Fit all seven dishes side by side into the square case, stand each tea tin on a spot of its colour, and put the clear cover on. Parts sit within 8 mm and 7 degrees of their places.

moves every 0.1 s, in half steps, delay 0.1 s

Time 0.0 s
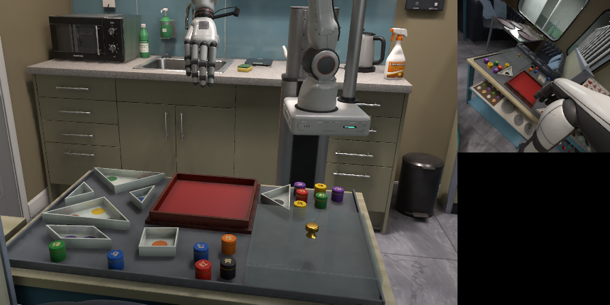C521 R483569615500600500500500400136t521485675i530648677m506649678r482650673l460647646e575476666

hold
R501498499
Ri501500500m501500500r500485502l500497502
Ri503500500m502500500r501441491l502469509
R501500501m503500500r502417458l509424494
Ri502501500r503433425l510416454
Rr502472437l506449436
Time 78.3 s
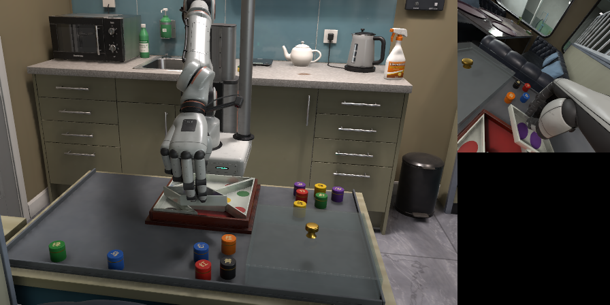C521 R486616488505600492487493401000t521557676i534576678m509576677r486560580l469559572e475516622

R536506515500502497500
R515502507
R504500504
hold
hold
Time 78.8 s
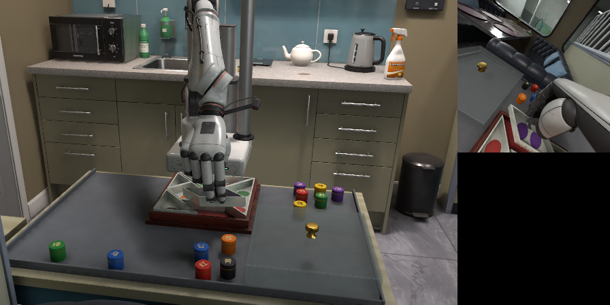C521 R495618491506599492486493401000t521557676i534576678m509576677r486560580l469559572e477515624

hold
R500502500503500500500
R500508500
R501512501
R500514503501498501500
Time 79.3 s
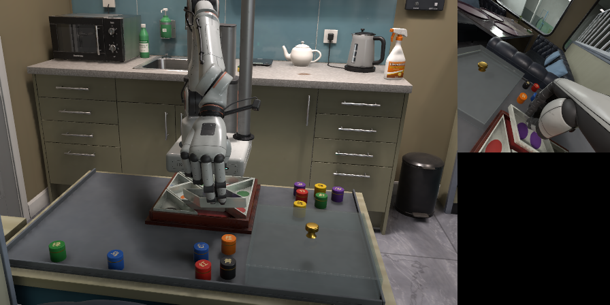C521 R496619491507600493486494401000t521557676i534576678m509576677r486560580l469559572e477516623

R497514506
R494512508500500500500
R494510508
R497510506
R497512503
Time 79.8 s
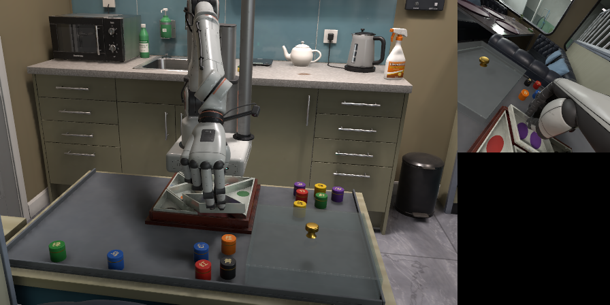C521 R495623492506600494486494401000t521557676i534576678m509576677r486560580l469559572e477516622

R497510503497500500500
R499506501497500503500
R501506501498500504500t503527489m498487493r500501499
R503506500500500506500
R501506501500500506500
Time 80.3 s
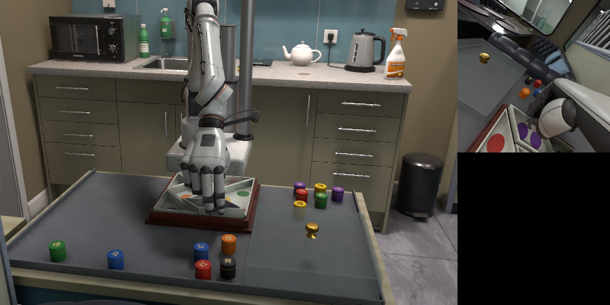C521 R495627492505600492486493401000t521557676i534576678m509576677r486560580l469559572e478517620

R501504501500500506500
R503504503500502506500
R501502501500502506500
R501500501
hold
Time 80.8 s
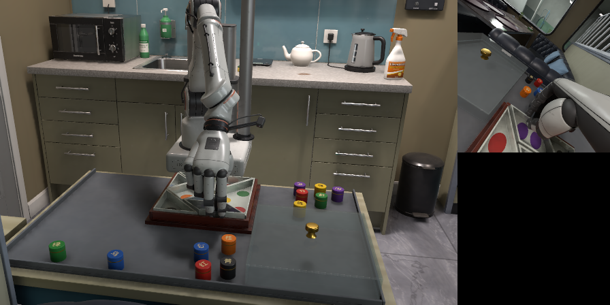C521 R496629492499600492486492401000t521557676i533576677m508576677r486561579l469559572e479517619

hold
R500500503t502521492i498491496m500490495
R500502503t501507498i499497499m500497499
Rt500499500i500501500m500501500
Rt500499500
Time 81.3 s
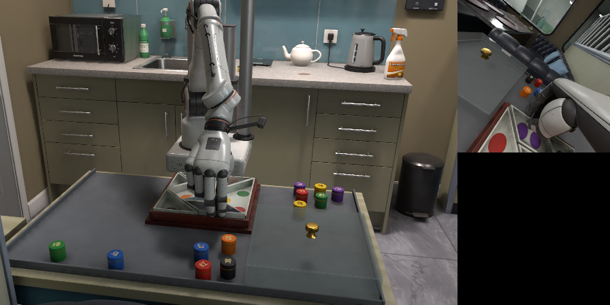C521 R496629492499600492486492401000t521556676i533576677m509576677r486561579l469559572e479517619

Rt500499499i500502500m500502500
Rt500499499i500503500m500503500
Rt500495499i500507500m500507500r500499502l500499502
Rt500494500i501510501m500508501
Rm500508501r500497508l501497507
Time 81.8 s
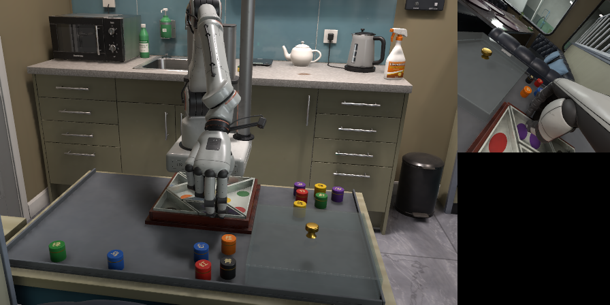C521 R496629492499600492486492401009t521551676i533581677m508581677r486560581l469559573e479517619

R499496501i500502501m500507502r500498506l501498504
R499482499m501500500l501498507
R499468493t501495501i500503500m500502500r500500503l501499506
R504466472503500500500t501490501i500510500m500508500
R507476444t500488500i500512500m500511500r500500503
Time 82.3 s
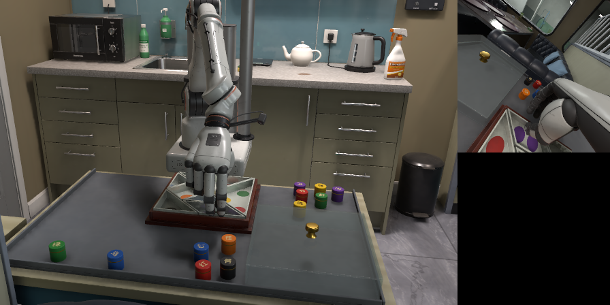C521 R496625490499600492486492401022t521545677i534588678m509589678r486558589l470555583e479517620

R511488410504502499500t500492500r500500503l500500501
R516496389504502499500r500500503
R517500387504502499500r500500503
R514500396501502499500
R512500403499502499500
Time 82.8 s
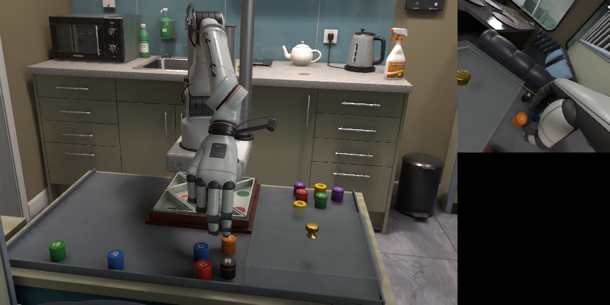C521 R500623464500600499485499401042t521535677i534598678m509598678r486557593l469555584e482529599

R512504414499502499500
R510506424499502499500
R506506445499502499500
R502504468
R500500486
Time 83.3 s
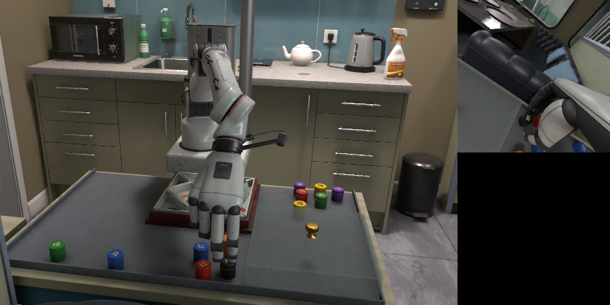C521 R503625444501600501483501401042t521535677i534598678m509598678r486557594l469555584e485549580

hold
hold
hold
R497502503
R497508503
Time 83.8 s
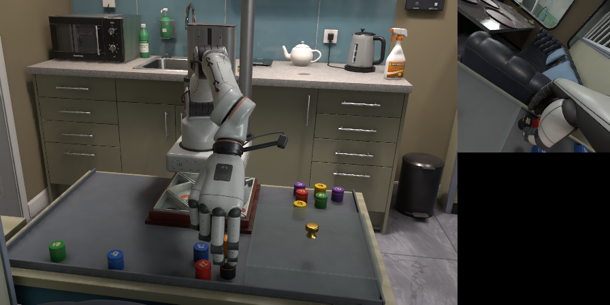C521 R504625443501600500483500401042t521535677i534598678m509598678r486557594l469555584e486551578

R498516504
R498522504t500503500i500497500m500497500
R499520501t500506500i500495500m500495500
R499512501i500495500m500495500
R499506501t500505500i500494500m500495500
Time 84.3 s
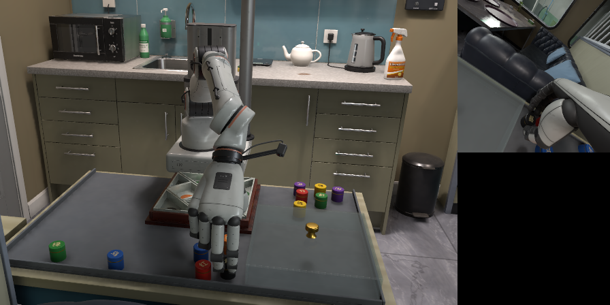C521 R503630443501600500483500401034t521539677i534595678m509595678r486557594l469555584e486552578

Rt500504500i500494500m500495500
R499500501t500504500i500494500m500495500
R498502504t500501500i500499500m500499500
R498502504t500505498i500498499m500498499r500500499l501500499
Rt501509497i499497498m500497498r500500496l501501496
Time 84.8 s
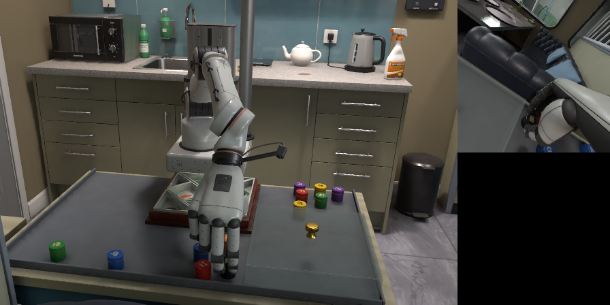C521 R503631443501600500483500401028t521541677i534589679m509591679r486557594l469555584e486552578

R499498501t501511497i499496498m500496498
Ri499496499r500500496l501501496
Ri499495499m500495498r500500496l501501497
Rr500500496l501501497
Rr500501496l500501497
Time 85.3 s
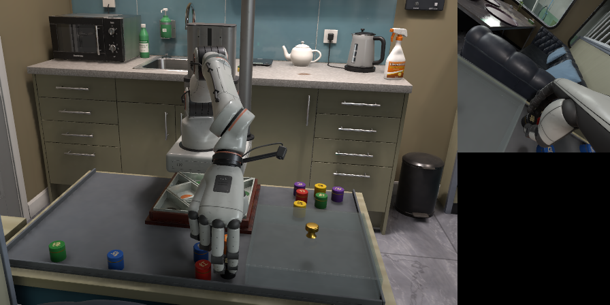C521 R503632443501600500483500401026t522543676i534589678m509590678r486557587l470557578e486552578

R497496503r500501496l500501497
hold
Rr499501496l500501497
hold
hold
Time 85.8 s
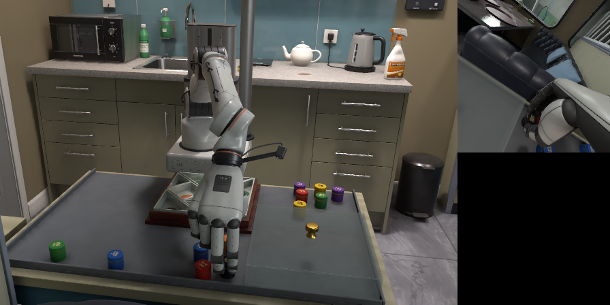C521 R503632443501600500483500401026t522542676i534589678m509590678r486559581l469559574e486552578

R499486501r500502498l500501499
R497470506
R490446518
R479432533
R463440557
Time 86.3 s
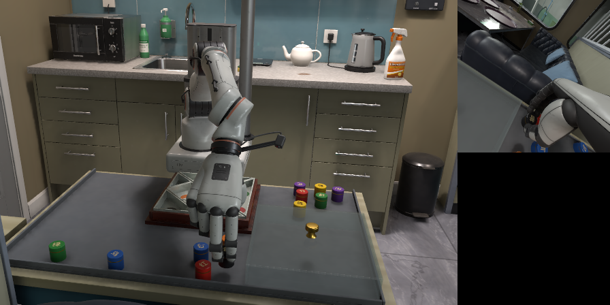C521 R502624445501600499483500401026t522542676i534589678m509590678r486560579l469560572e485549580

R448460579
R437478596
R434492607
R429500611
R429500614
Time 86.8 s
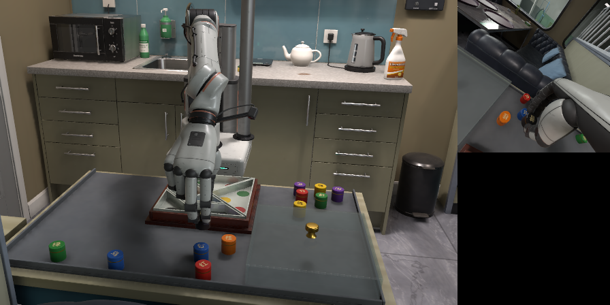C521 R487616469501600498483498401026t522542676i534589678m509590678r486560579l469560572e478527601

R428500616
R428502613
R435504600
R447504584
R465504559
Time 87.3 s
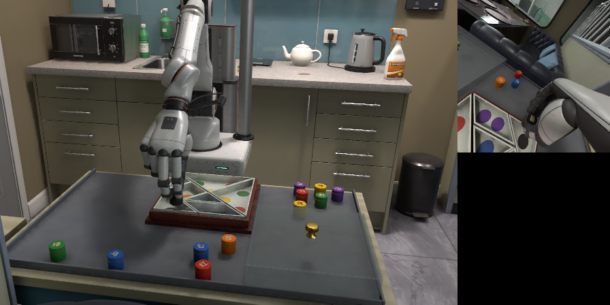C521 R468617498501600498483498401026t522542676i534589678m509590678r486560579l469560572e472514626

R479502533
R491500514
hold
hold
hold
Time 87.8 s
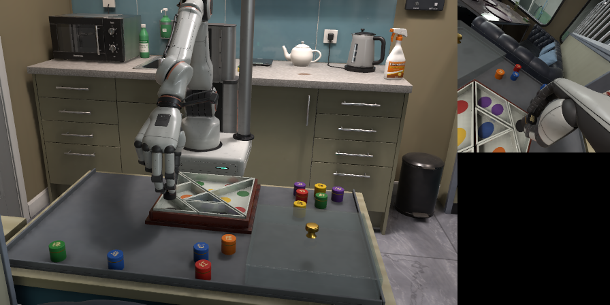C521 R464618504501600499483499401026t522542676i534589678m509590678r486560579l469560572e472513633

hold
R499500501
hold
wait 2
R501506501
R501516501
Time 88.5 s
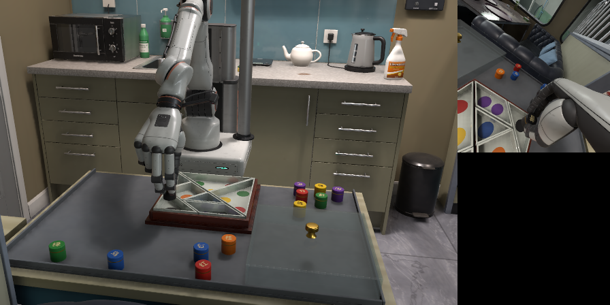C521 R464618504501600500483500401026t522542676i534589678m509590678r486560579l469560572e472513633

R500530500
R499538501
R500534503
R500522503
R499508501499502501500
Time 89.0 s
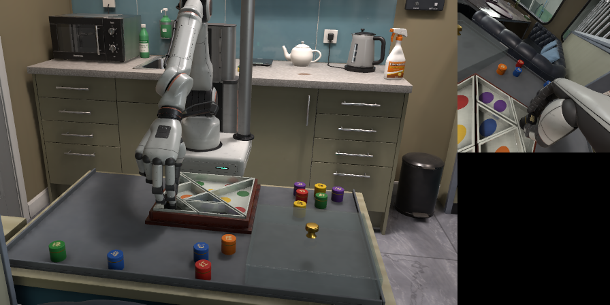C521 R464626504501600500483500401026t522542676i534589678m509590678r486560579l469560572e471514629

R499500501
hold
hold
Rt500507498i500497499m500496499
R500500503t500502500i500499500m500499500
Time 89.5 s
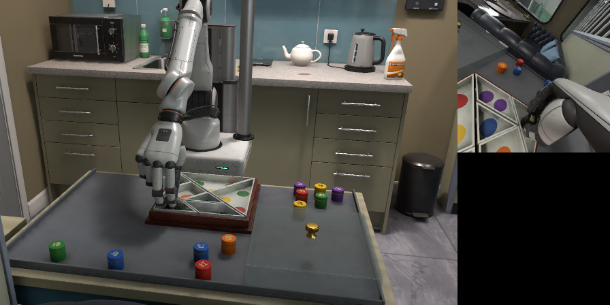C521 R464627504500600499482499402026t522542676i534589678m509590678r486560579l469560572e471514628

Rt500499500i500501500m500501500
Rt500499500i500501500m500501500
Rt500498500i500502500m500502500
Rt500498500i500503500m500503500
Rt500496500i500504500m500504500
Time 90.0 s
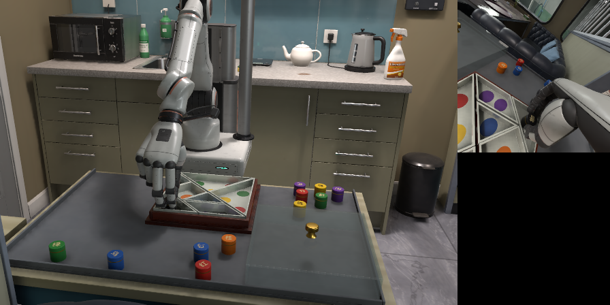C521 R464628504500600499482499402031t521540676i534591678m509593678r486560579l469560572e471514628

Rt500497500i500504500r500499502l500499502
Rm500502500
R500496500i500503500m500502500r500499502
R500486500t501498500
R502472496t501497500i500505500m500502500r500499503l501500502
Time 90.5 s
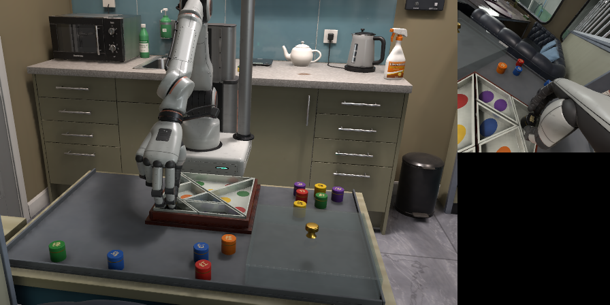C521 R464627504500600499482500402037t521537676i534595678m509597678r486559582l468559574e471514629

R506462483t500498500i500503500
R514462465500502500500i500501500r500499508l501497505
R526478437501506499500r500499507l500498504
R535492412500508500500r500499506
R544500392500508500500l501500502
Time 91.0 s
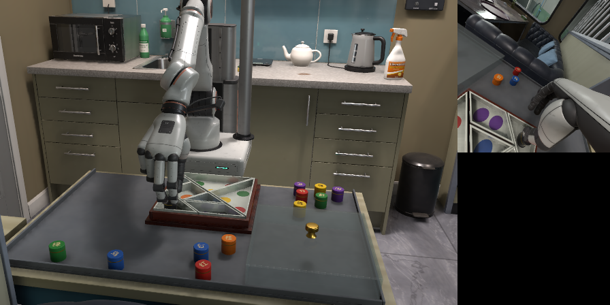C521 R469619493501600500479500402042t522535676i534598678m509598678r486557590l469557579e472515624

R547498381499508501500r500500503l501500502
R548500377497510500500l501500502
R548502380497510500500l500500502
R542506391497508500500l500500502
R538510401494508500500
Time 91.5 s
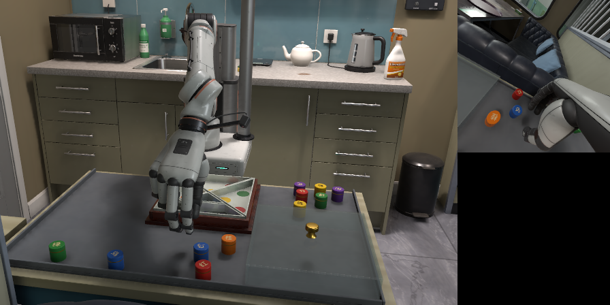C521 R482620461500600502471502404042t521535676i534598678m509598678r486557594l469556582e477530597

R535516412494506500500l500499502
R529518423496506501500
R521516444l501499501
R512510469496502498500
R502504487
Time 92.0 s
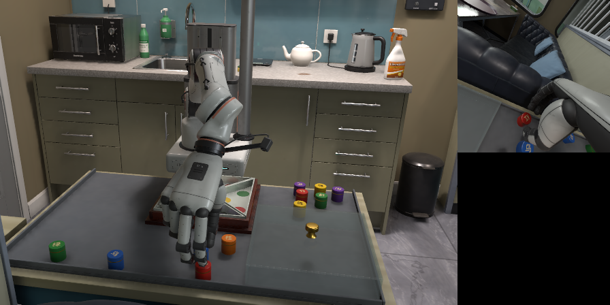C521 R490625441500600501466501406042t521535676i534598678m509598678r486557594l470555585e483553577

hold
hold
R499496501
hold
R499500501
R499504501
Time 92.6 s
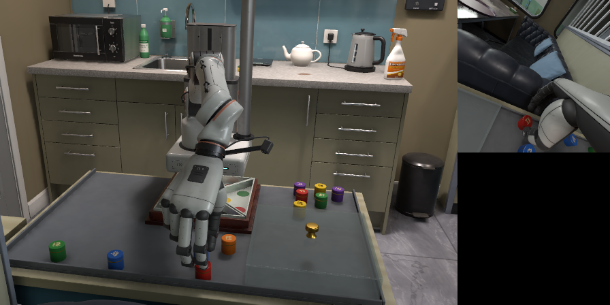C521 R491625440501600499466500406042t521535676i534598678m509598678r486557594l470555585e483555575

R499514501
R497522503
R497522503t500504500i500496500m500495500
R499512501
R500506503t500504500i500496500m500495500
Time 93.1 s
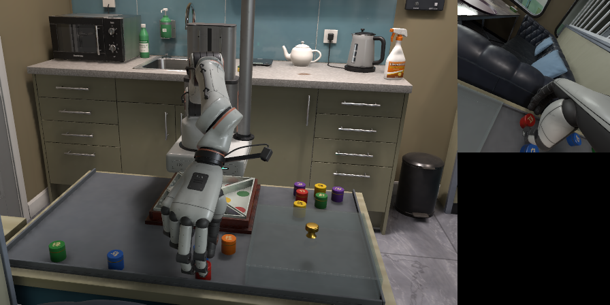C521 R490630439501600500466500406040t522536676i534597678m509597678r486557594l470555585e483556575

R500502503t500503500i500496500m500495500
R499500501t500503500i500496500m500495500
R499500501t500503500i500496500m500495500
Rt500499500i500496500m500501500
Ri500496500
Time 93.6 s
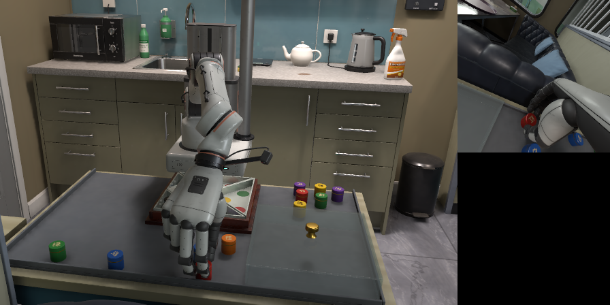C521 R491631439501600499466500406029t522540677i534590678m509590678r486557594l470555585e483556575

Ri500495500m500501499
Rt500505499i499500500m500496499
Rt500510498i499500499m500494499r500500496l500501497
Rt500507499i500501499m500497499l501500496
R497498503i500499499m499497499r500500496l501501496
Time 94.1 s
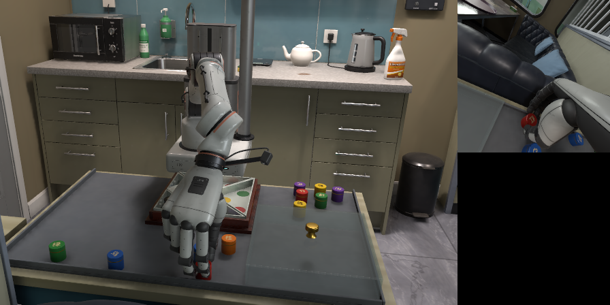C521 R491631439501600499466500406027t522540676i533588678m509589678r486557593l470556584e483556575

Rt500506499i500498500m499496499r500500496l501501496
Rr500500496
Ri500497500r499501496l500501497
Rr499501496l500501497
hold
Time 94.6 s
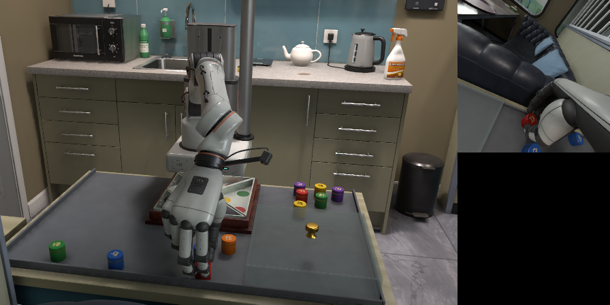C521 R490631439501600499466500406026t522541676i534588678m508590678r486557586l470557577e483556575

R498496504r500501497l500501497
R498486504
R500470506
R504444516m500495498r500502498
R508430534
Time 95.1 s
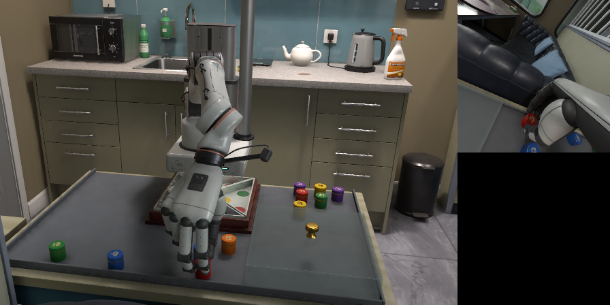C521 R490629440501600499466500406026t522541677i534588678m508590678r486558582l469559574e483555576

R517440561t500507498i499498499l500501499
R522462584r499501499
R529480600501500501500t500508498
R530492610t500509498i499497499m500494498
R534500617r500501499
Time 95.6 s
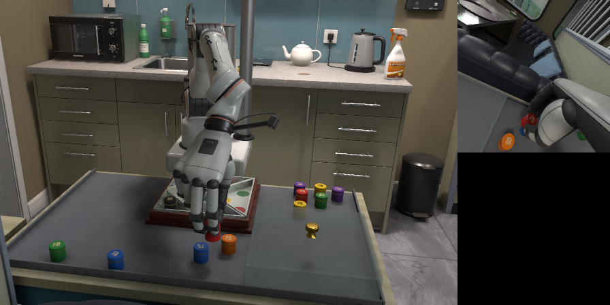C521 R495616458501600498466499406026t522541676i533588678m509589678r486560580l469560573e483535592

R536500625
R538500630i500497499
R536500628
R531502614
R526504594
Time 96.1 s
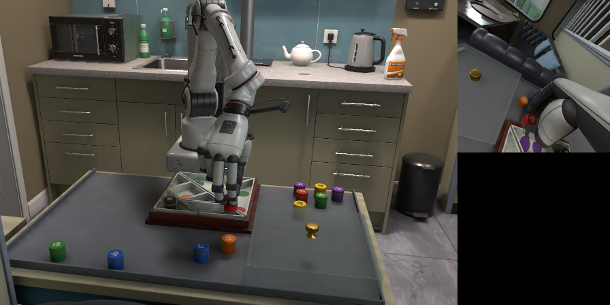C521 R505616491500600498466498406026t522541676i533587678m509589678r486561580l469560572e483518619

R517504567
R510500540
R505500517
Rt499508498
R499498501t499506499i500499500m500495498
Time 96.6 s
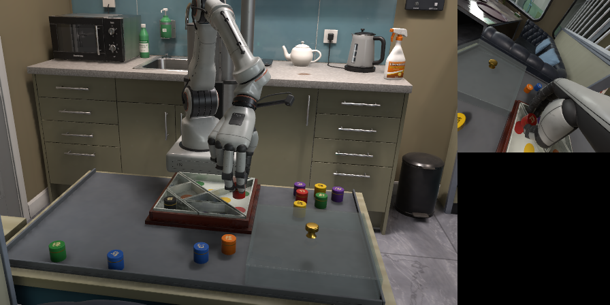C521 R510617507500600499466499406026t522541676i534587677m509589678r486561579l469560572e482514630

hold
R499498501
R499502501
R499506501
R500514500
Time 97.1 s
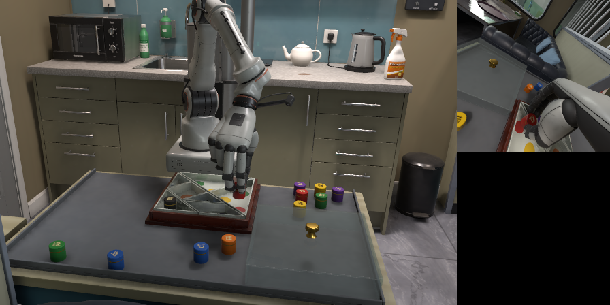C521 R510617507500600500466500406026t522541677i534588678m509589678r486561579l469560572e482514629

R500524500
R499532501
R499532501
R499524501
R500514503
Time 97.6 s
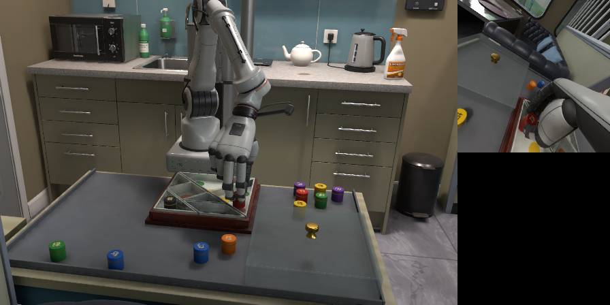C521 R510624507500600500466500406026t522541677i534588678m509589678r486561579l469560572e483515626

hold
R499500501
hold
hold
Rm500496498
R499500501t500503499m500498499
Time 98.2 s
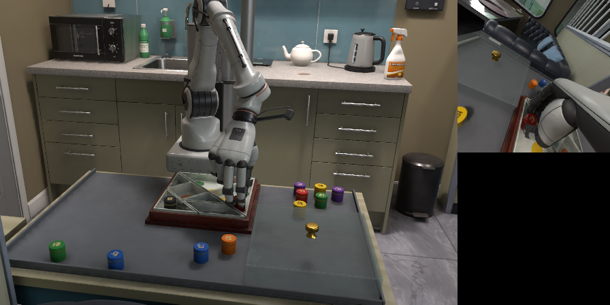C521 R510627507500600500466500406026t522541677i534588678m509589678r486561579l469560572e483515626

Rt500499500i500501500m500501500
hold
Rt500498500i500502500m500502500
Rt500498500i500503500m500503500
Rt500496500i500504500m500505500
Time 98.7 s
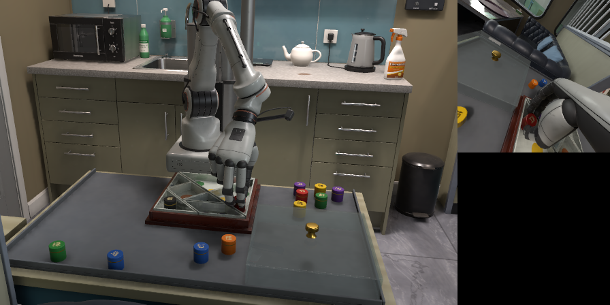C521 R510627507500600500466500406030t521538677i534589678m509591678r486561579l469560572e483515625

Rt500497500i500506500m500507500r500497504l501497504
Rt500499500i500505500m500506500r500495506l500498504
R499496501m500503500r500498508l501498507
R500484503t500501500m500500501r500499505
R504470504500502500500t500499500i500502500m500501500r500500503
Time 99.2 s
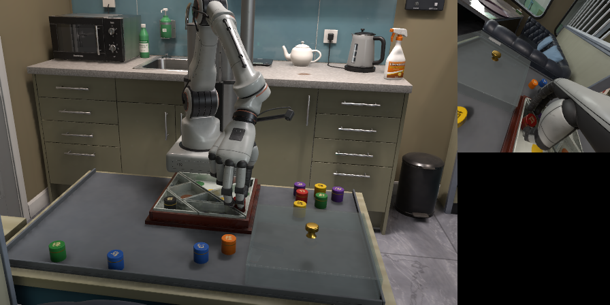C521 R510627507500600500466500406040t521536677i534596678m509598678r486557587l469557579e483515625

R522464509500504500500m500501500r500500503l500500502
R545466515500508500500m500501500r500500503l500500502
R574478523500512500500r500500503l500500502
R600492529500518500500m500499500r500500503l501500502
R618500534500520500500
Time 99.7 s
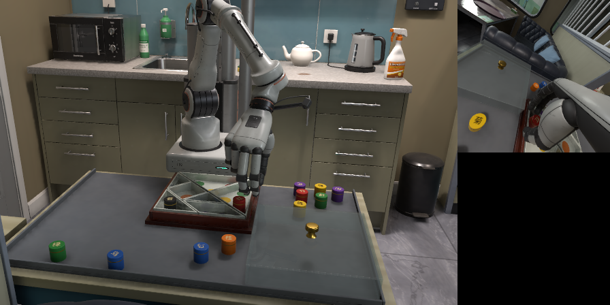C521 R523619511500600499458499409042t521535677i534598678m509599678r486557592l469556583e485515628

R628502536501522499500l501499501
R629506537501522499500l500499501
R626514537503520500500
R608520532501516499500
R587524528501514499500
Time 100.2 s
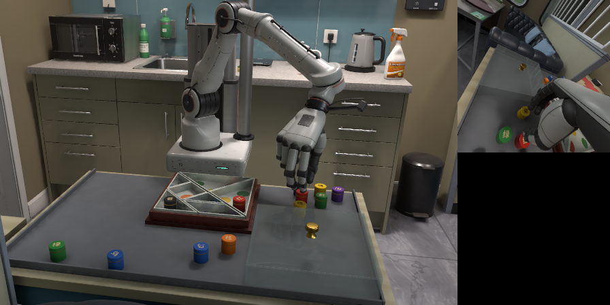C521 R557621520500600499441499420042t521535677i534598678m509598678r486557594l470555584e502522621

R556520518501510499500
R531512509
R510504504
R501500501500500497500
hold
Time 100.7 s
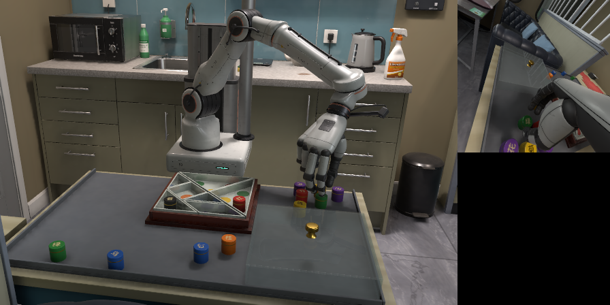C521 R568625524500600499436500423042t521535677i534598678m509598678r486557594l469555584e512527617

hold
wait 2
R499502501
R499508501
R499518501
R499524501t500503500i500498500m500497500
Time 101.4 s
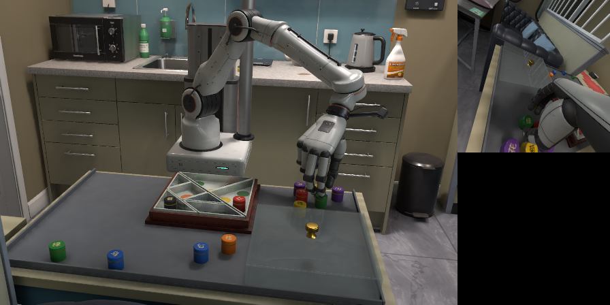C521 R568626524501600500436500423042t521535677i534598678m509598678r486557594l469555584e512528617

R499520501t500505500i500496500m500495500
R497510503t500505500i500496500m500495500
R497504503t500504500i500496500m500495500
R499502501t500504500i500496500m500495500
Rt500504500i500496500m500495500
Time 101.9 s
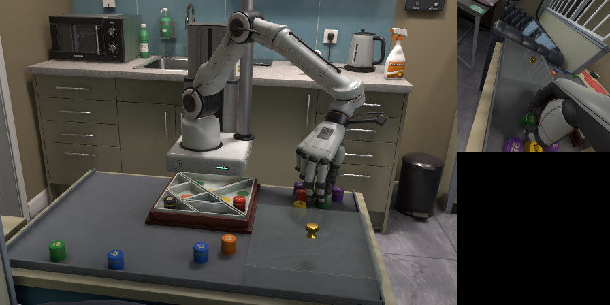C521 R568631524501600500436500423031t521540677i534593678m509592678r486557594l469555584e513528616

R499500501t500499500i500496500m500501500
R499502501i500496500
Ri500499500
Rt500506499m500496499
Rt500508499i499499500m500495499r500500496l501501497
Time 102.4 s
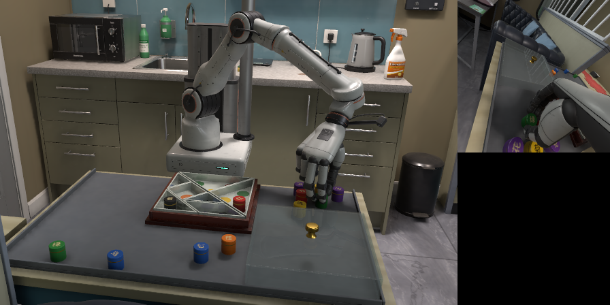C521 R568632524501600500436500423029t521539677i534588678m509592678r486557594l469555584e513529616

R499496501t500506499i499499499l501501496
R499484501t500506499i499498499r500500496
R496470501t500507498i500497499m500495498r500500496l500501497
R489446503r500500496l500501497
R476432504r500501496l501501497
